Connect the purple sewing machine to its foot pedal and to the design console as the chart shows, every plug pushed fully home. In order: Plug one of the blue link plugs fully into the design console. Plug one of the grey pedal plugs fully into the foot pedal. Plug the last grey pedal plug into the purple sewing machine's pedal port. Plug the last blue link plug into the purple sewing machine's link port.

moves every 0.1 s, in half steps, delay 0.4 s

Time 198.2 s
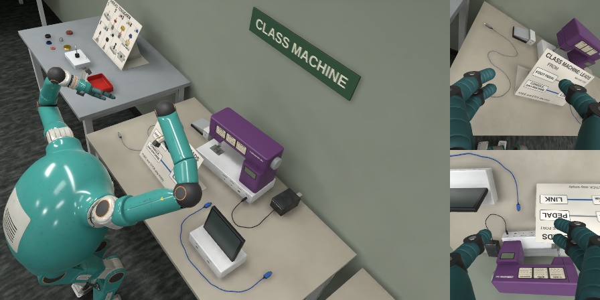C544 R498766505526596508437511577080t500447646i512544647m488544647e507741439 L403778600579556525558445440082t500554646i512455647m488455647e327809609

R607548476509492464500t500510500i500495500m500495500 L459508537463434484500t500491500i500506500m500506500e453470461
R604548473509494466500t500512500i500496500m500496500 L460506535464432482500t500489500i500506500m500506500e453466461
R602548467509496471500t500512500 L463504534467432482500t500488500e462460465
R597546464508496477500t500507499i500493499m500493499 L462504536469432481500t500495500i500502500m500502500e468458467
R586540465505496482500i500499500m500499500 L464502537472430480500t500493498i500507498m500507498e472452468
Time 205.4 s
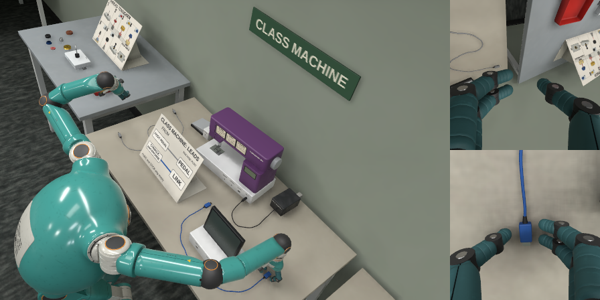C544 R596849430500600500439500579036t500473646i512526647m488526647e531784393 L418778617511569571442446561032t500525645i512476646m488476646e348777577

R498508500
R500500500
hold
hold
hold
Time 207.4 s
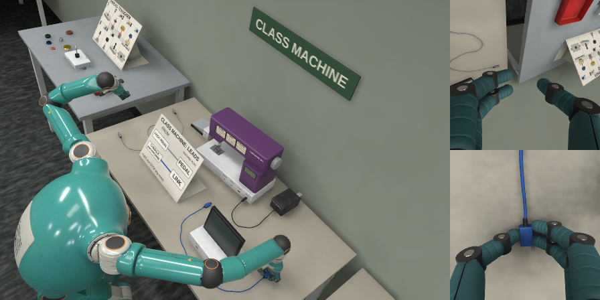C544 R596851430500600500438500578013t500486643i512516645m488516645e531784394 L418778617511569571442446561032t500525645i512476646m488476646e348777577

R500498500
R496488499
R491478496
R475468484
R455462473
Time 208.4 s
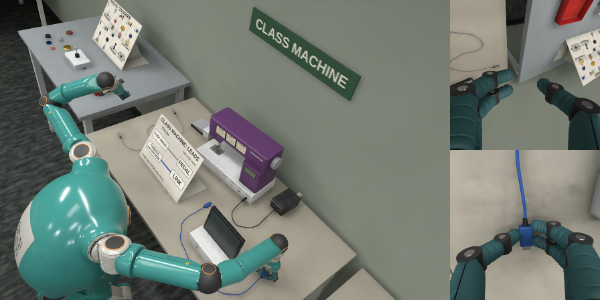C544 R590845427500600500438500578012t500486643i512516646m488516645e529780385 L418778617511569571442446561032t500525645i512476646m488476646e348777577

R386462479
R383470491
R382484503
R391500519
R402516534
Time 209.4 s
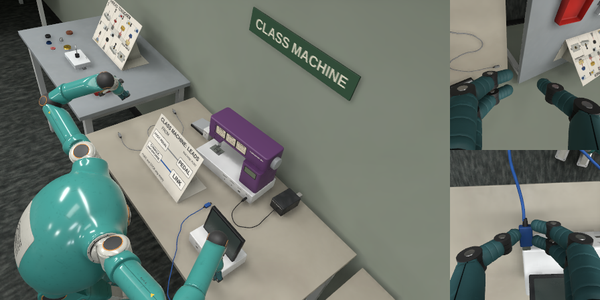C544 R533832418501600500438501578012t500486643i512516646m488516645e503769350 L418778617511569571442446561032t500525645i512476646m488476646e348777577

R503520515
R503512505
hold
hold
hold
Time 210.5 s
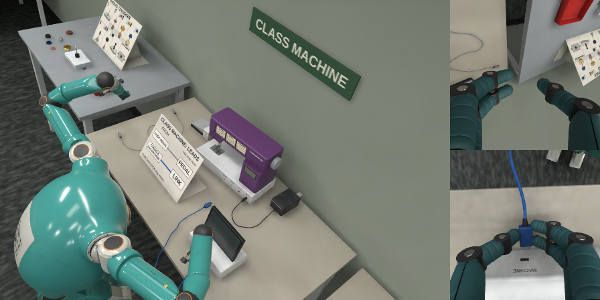C544 R524845431500600500438500578012t500486643i512515645m488515645e512771359 L418778617511569571442446561032t500525645i512476646m488476646e348777577

R511504505505500503500
R509502504
R509500504
R509500506
R508500508
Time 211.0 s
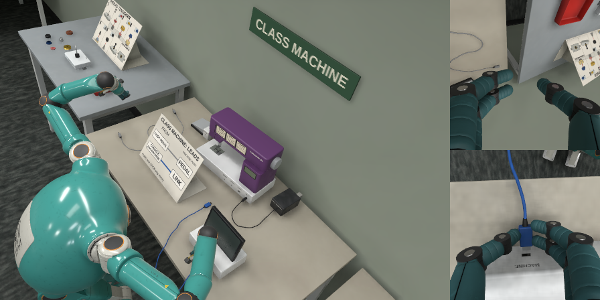C544 R527845432497600503438495578012t500486643i512515645m488515645e513772359 L418778617511569571442446561032t500525645i512476646m488476646e348777577

R508500508
R508500508
R510498509500500500500
R511498507
R511498507
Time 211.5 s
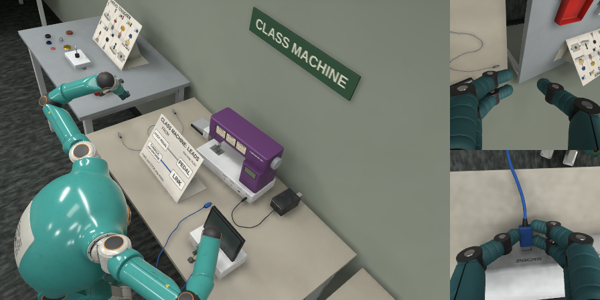C544 R529846434496600505438494578012t500486643i512515645m488515645e514772360 L418778617511569571442446561032t500525645i512476646m488476646e348777577

R510500509
R512500509
hold
hold
R503498503
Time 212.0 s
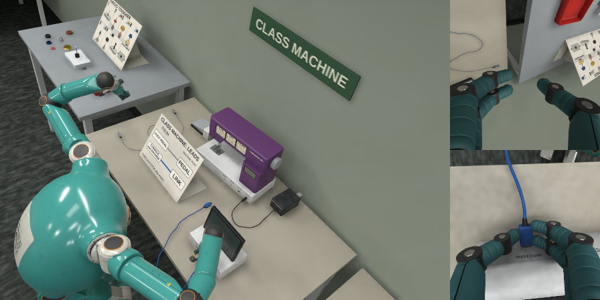C544 R530846435495600504438494578012t500486643i512515645m488516645e515773362 L418778617511569571442446561032t500525645i512476646m488476646e348777577

R500498500t500514494i500487495m500487495
Rt500505499i500495499m500496499
R500500500t500499500i500501500m500501500
Rt500498500i500502500m500502500
Rt500498500i500503500m500503500
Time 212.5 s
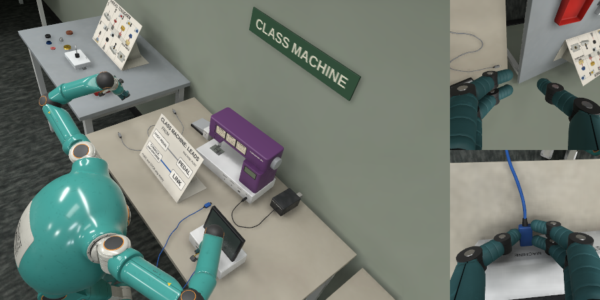C544 R531846435495600505438494578012t500486643i512515645m488516645e515773362 L418778617511569571442446561032t500525645i512476646m488476646e348777577

hold
hold
Rm500502500
hold
hold
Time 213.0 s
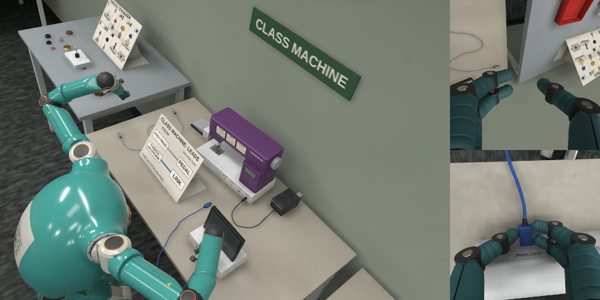C544 R531846435496600505438494578018t500483644i512519646m488518646e515773362 L418778617511569571442446561032t500525645i512476646m488476646e348777577

R500498500t500497500i500502500m500504500
R499486498
R497472497
R497460495501500496500t500498500i500501500
R499448496502500490500t500497500i500502500
R508430500507502481500t500496501m500501501
R519414505511502472500i500502501
R536402515514500460500t500497501i500502501
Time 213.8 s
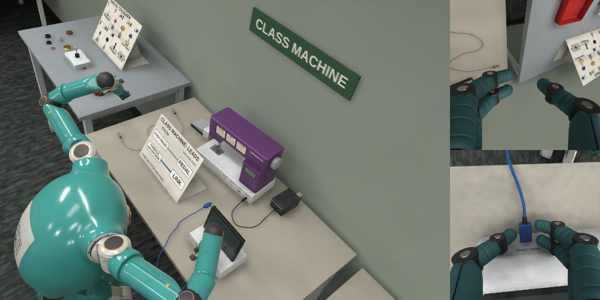C544 R530842435496600505438494578024t500480644i512521646m488522646e514772361 L418778617511569571442446561032t500525645i512476646m488476646e348777577

R547398526515500452500e481474492
R556396532517502446500
R560398535518502443500
R562402535518502443500
R562406535517502444500
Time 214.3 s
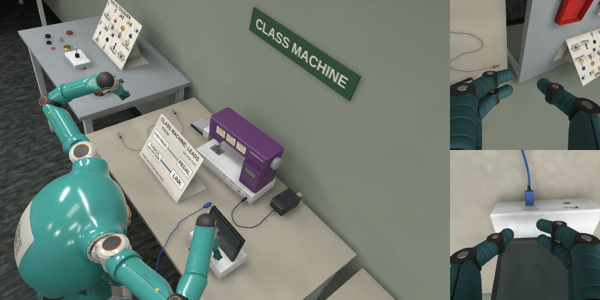C544 R537820437523596514438503578030t500476645i512523647m488524647e508767356 L418778617511569571442446561032t500525645i512476646m488476646e348777577

R560416535515502454500
R557430536512502466500
R548448532507500477500
R536464523503500486500e512490519
R520480511502500492500
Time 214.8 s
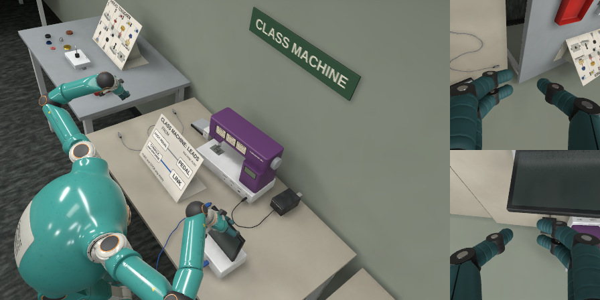C544 R554792446566570527446520582031t500475645i512523647m488523647e507763357 L418778617511569571442446561032t500525645i512476646m488476646e348776577

hold
hold
hold
B500500499
B498503493
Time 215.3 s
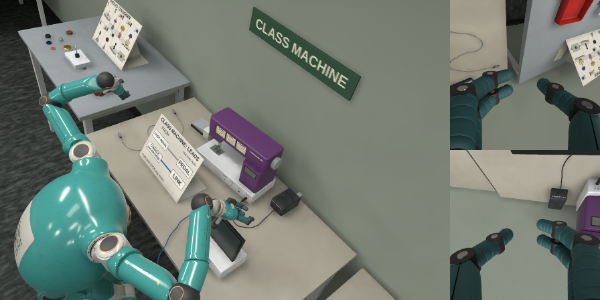C544 R563781452576558530449524583031t500475645i512523647m488523647e511761362 L418778617511569571442446561032t500525645i512476646m488476646e348776577

R500500500 B495508481
B491514466
B488520453
B486524443
B484528434
B482530428
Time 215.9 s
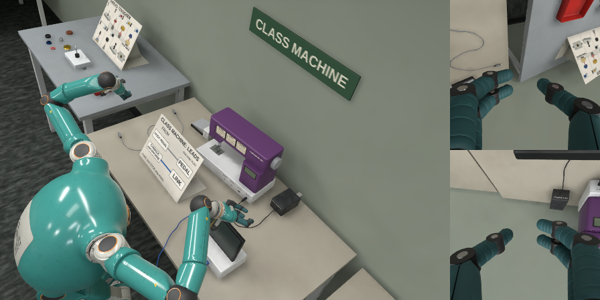C544 R562782449577558528451524584031t500475645i512523647m488523647e507761360 L421778617513569571443446563032t500525645i512476646m488476646e350776580

B482532425
B482531426
B483530429
B485527435
B486524443
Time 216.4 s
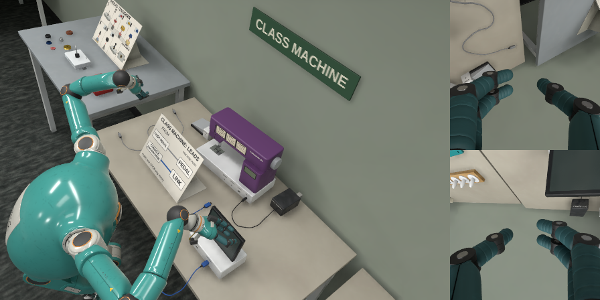C544 R545782426581558510471524593031t500475645i512523647m488523647e472761351 L445778621528569566459446574032t500525645i512476646m488476646e367776600

B488520453
B491514465
B495508479
hold
hold
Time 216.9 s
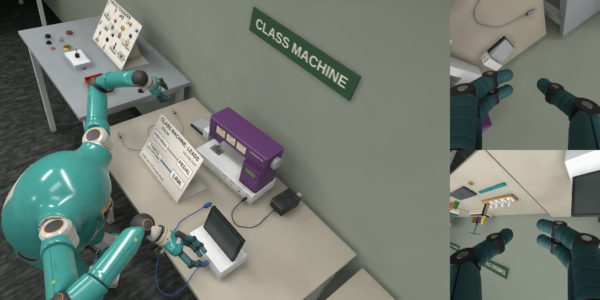C544 R520781405581558489496524597031t500475645i512523647m488523647e430761351 L472778619544569557478446582032t500525645i512476646m488476646e392776618

hold
hold
hold
hold
hold
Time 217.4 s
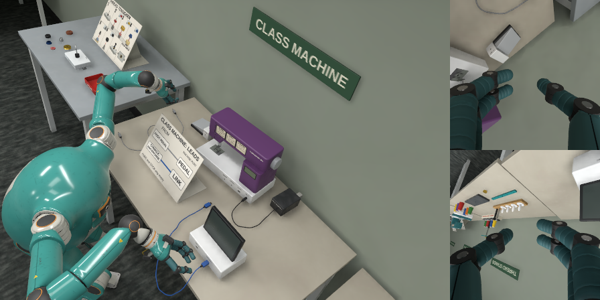C544 R513782400580558484502524597031t500475645i512523647m488523647e419761352 L480778617548569554484446583032t500525645i512476646m488476646e399776621

L501520521493494498500
L503544544484486497500
L503564563473474497500
L505574573464464496500
L507578578458452494500
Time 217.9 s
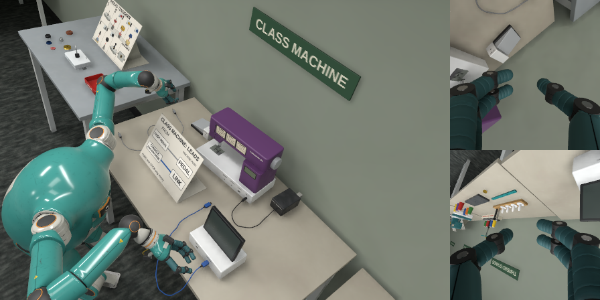C544 R513781400580558484502524597031t500475645i512523647m488523647e419761352 L480778617548570554484447583032t500525645i512476646m488476646e399776621

L507578578455444493500
L505574575456438495500
L504568571460436495500
L501564563463434496500e527498503
L502562559464432496500e529494503
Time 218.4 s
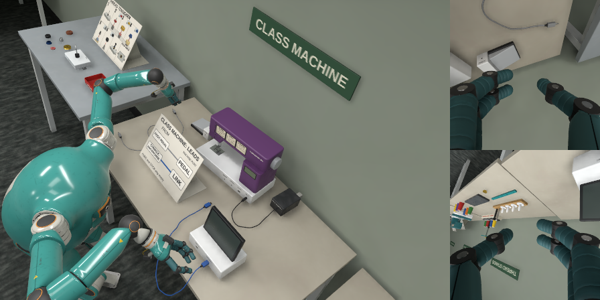C544 R513781400580558484502524597031t500475645i512523647m488523647e419761352 L481797635535583544454475585032t500525645i512476646m488476646e395782621

L501560557467432497500e533500503
L499558556470430498500
L497558556472430499500
L495560557475430500500
L492564562475430502500
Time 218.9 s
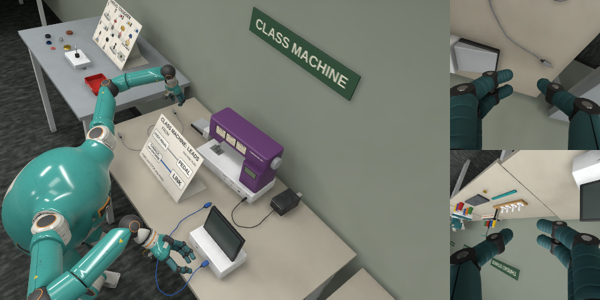C544 R513781400580558484502524597031t500475645i512523647m488523647e419761352 L481816653516595526411503545032t500525645i512476646m488476646e401783622

L492566567478432504500
L491564558482444504500
L491556546489458506500
L494542530495476504500
L497530516
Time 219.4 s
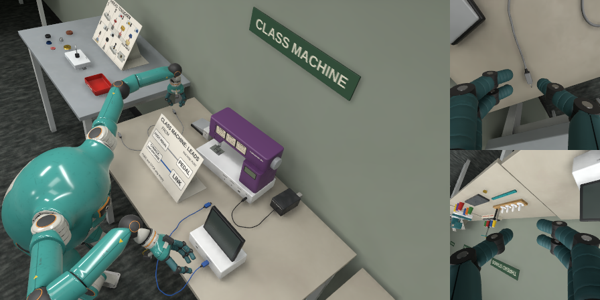C544 R513781400580558484502524597031t500475645i512523647m488523647e419761352 L479833668504600507402505479032t500525645i512476646m488476646e414784623

L498518507502498499500
hold
hold
hold
L499502498
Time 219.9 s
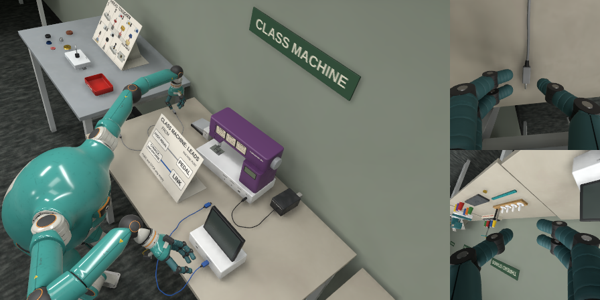C544 R513781400580558484502524597031t500475645i512523647m488523647e419761352 L478845677500600500411500454032t500525645i512476646m488476646e428786621

L501506496
L501510496
L501510496
L500510494
L501510496
L499510498
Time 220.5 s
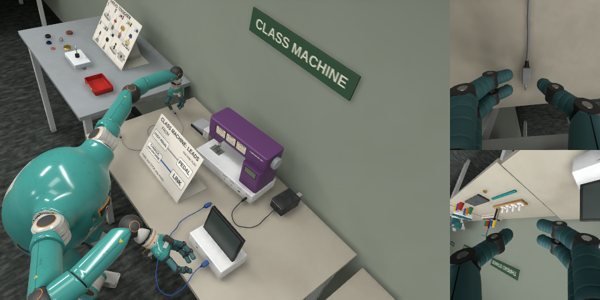C544 R513781400580558484502524597031t500475645i512523647m488523647e419761352 L478846677500600500411500454032t500525645i512476646m488476646e427787621

L500512500
L500512500
L500512500
L500510500
L500510500
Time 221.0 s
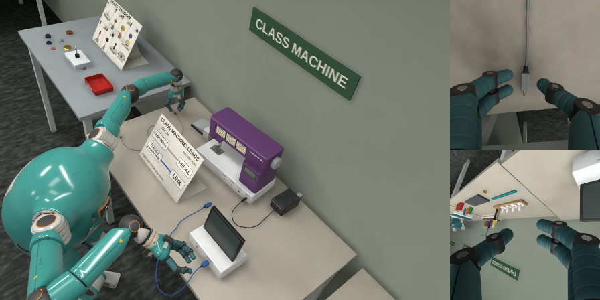C544 R513781400580558484502524597031t500475645i512523647m488523647e419761352 L478848676500600500411500454032t500525645i512476646m488476646e426788622

L500508500
L500508500
L500506500
L500500500
hold
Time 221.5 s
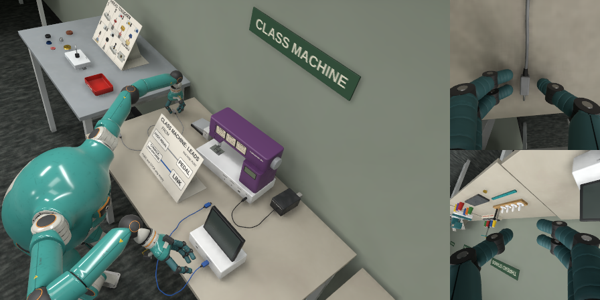C544 R513781400580558484502524597031t500475645i512523647m488523647e419761352 L478851676500600500411500454032t500525645i512476646m488476646e426789622

hold
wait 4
L499500503
L498502505t500496500i500503500m500503500
Lt500495500i500504500m500504500
Li500504500
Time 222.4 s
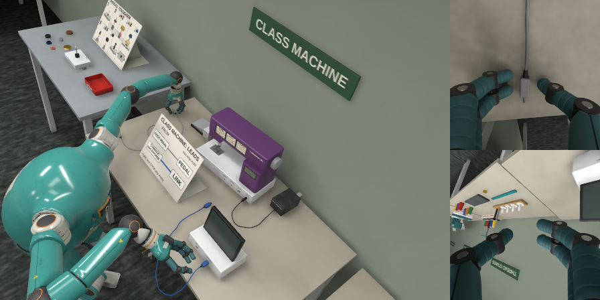C544 R513781400580558484502524597031t500475645i512523647m488523647e419761352 L478852676500600500411500454032t500525645i512476646m488476646e426789622

L500502500500500500500t500495500i500504500m500504500
Lt500498500i500501500m500501500
Lt500494498i500503499m500504499
Lt500488496i500508498m500508498
Lt500484493i500512496m500512496
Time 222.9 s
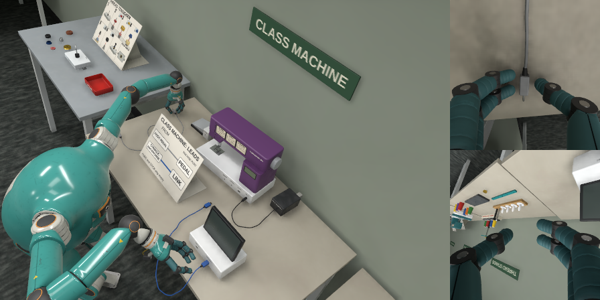C544 R513781400580558484502524597031t500475645i512523647m488523647e419761352 L477852676500600500411500453024t500521645i512480646m488480646e426789622

Lt500488495i500510497
Lt500506503i500498502m500498502
Lt500503502i500499501m500499501
Lt500493497i500507498m500507498
Lt500480491i500515494m500516494
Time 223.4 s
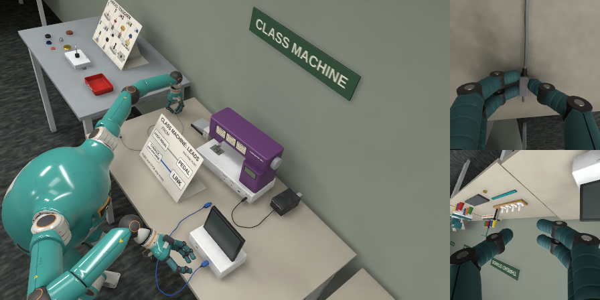C544 R513781400580558484502524597031t500475645i512523647m488523647e419761352 L477853676500600500411500453009t500511643i512486645m488486645e426790622

Lt500478489i500518493m500517493
Li500517493m500517493
hold
Li500517492
hold
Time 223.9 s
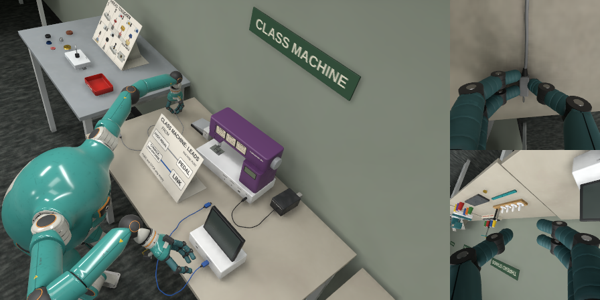C544 R513781400580558484502524597031t500475645i512523647m488523647e419761352 L477852676500600500411500453008t500511643i512487645m488487645e426790622

L502498499
L503488497
L506478494
L515472482500508500500
L530470464500518500500
L545470435500532500500
L554472413501544502500
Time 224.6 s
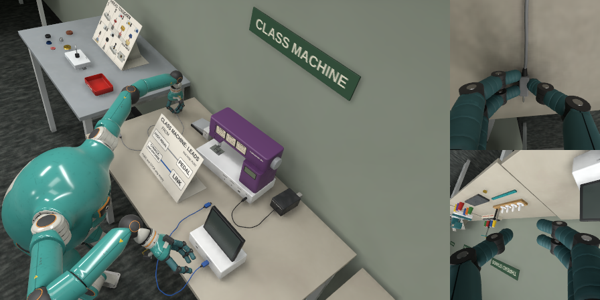C544 R513781400580558484502524597031t500475645i512523647m488523647e419761352 L478851676500600500411500454007t500511643i512487645m488487645e426789622

L547470400501556502500
L542468396498566501500
L535476401498572501500
L537486408498574501500
L547498411498572501500
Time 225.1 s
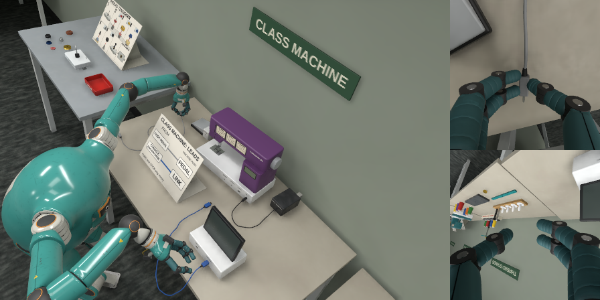C544 R513781400580558484502524597031t500475645i512523647m488523647e419761352 L488843660500600501402500479007t500511643i512487645m488487645e424785622

L560506411498570501500
L568512410500562500500
L569514414500550500500
L555516440500534500500
L539516467497522499500
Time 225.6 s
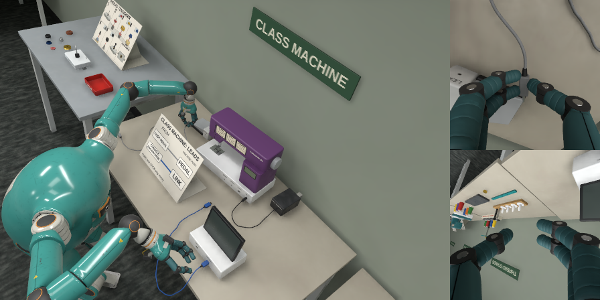C544 R513781400580558484502524597031t500475645i512523647m488523647e419761352 L499839634500600500410499544007t500511643i512487645m488487645e425783621

L526516489
L515514499499502498500
L507508502
hold
hold
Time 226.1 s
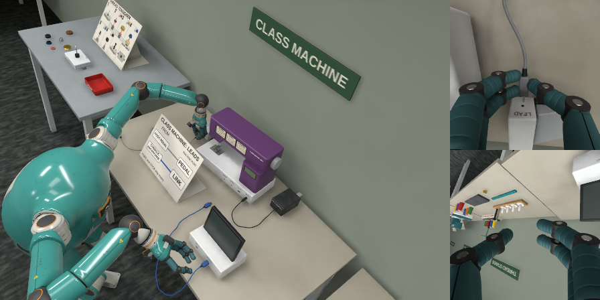C544 R513781400580558484502524597031t500475645i512523647m488523647e420761352 L514843618499600500432499573007t500511643i512487645m488487645e439776616

hold
L501502502
L502504506500502500500
L501506510
L501508510500502500500
L501508510
L503508508500502500500
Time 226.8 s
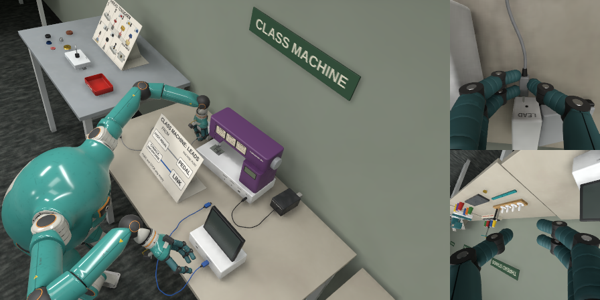C544 R513781400580558484502524597031t500475645i512523647m488523647e419761352 L515845618500600500432500573007t500511643i512487645m488487645e442775615

L503508508500502500500
L503506509
L505502509
L508500506
L509500507
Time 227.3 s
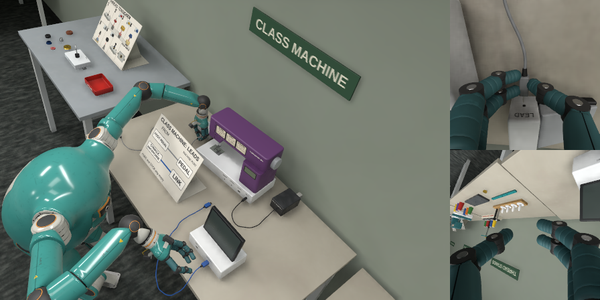C544 R513781400580558484502524597031t500475645i512523647m488523647e419761352 L516847621500600500433500574007t500511643i512487645m488487645e443775614

L509500507499500503500
L506500506496500506500
L506502506496500506500
L509502507
L509502507
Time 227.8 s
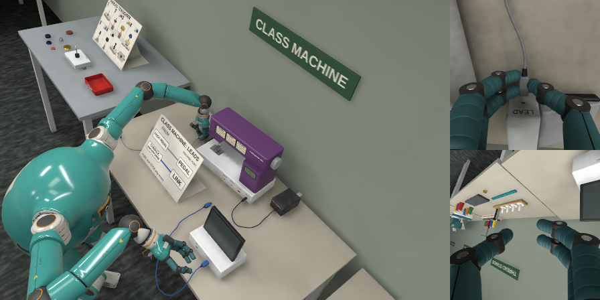C544 R513781400580558484502524597031t500475645i512523647m488523647e419761352 L518847623500600500434500575007t500511643i512487645m488487645e445773613

L504502505
Lt500481491i500518492
hold
hold
L499502504490500491500
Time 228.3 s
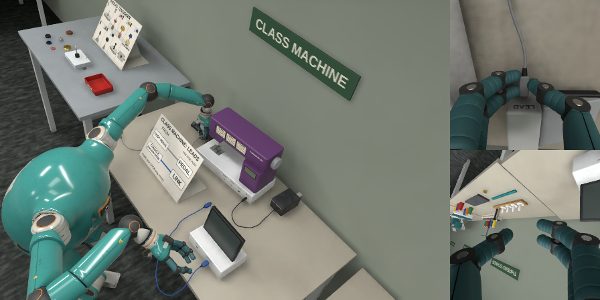C544 R513781400580558484502524597031t500475645i512523647m488523647e419761352 L519847624497600498434500575007t500511643i512487645m488487645e451771609

L498500507478500480500
L495502510465500468500
L493504511456500458500
L491506512447500453500
L491508512446500449500
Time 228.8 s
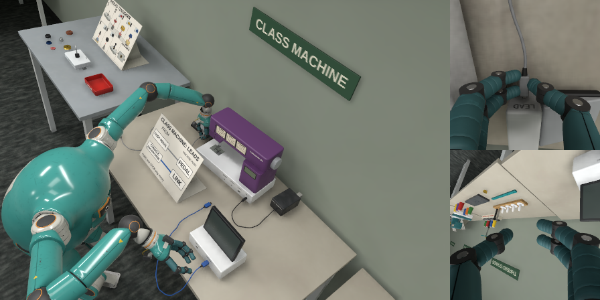C544 R513782400580558484502524597031t500475645i512523647m488523647e419761352 L519847624499600495434503575007t500511644i512487646m488488645e449772610

L493508511452500455500
L494508508465500466500t500486493i500514494m500513494
L496506506481500481500t500495498i500505498m500505498
Lt500501500i500499500m500499500
L499502503497500499500t500502500i500498500m500498500
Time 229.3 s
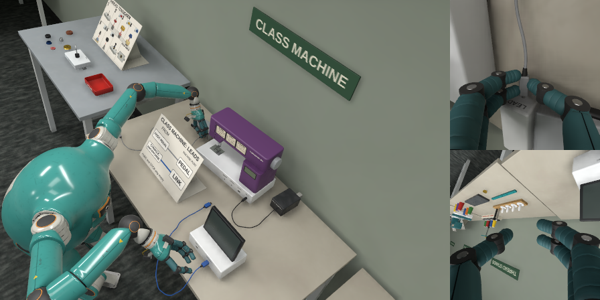C544 R513781400580558484502524597031t500475645i512523647m488523647e419761352 L519847625534583457445555563007t500511644i512487645m488487646e432784620

Lt500504500i500498500m500498500
Lt500504500i500497500m500497500
L500500500t500509501i500492500m500492500
Lt500509501i500491500m500492500
Li500495500m500495500
